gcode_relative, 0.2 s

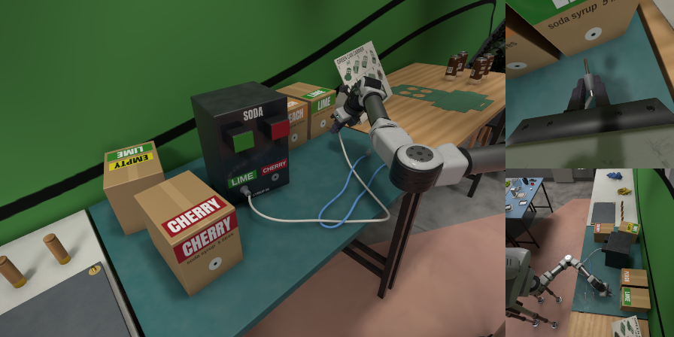R 845 7 65, 54 -11 -84, -20 -98 0, 17. Camera 309 875 559, 65 -53 -55, -67 -73 -9

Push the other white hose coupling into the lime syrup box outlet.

G91 G1 X10.8 Y-20.0 Z-5.2 A-0.3 B-0.2 C3.7 S0.0
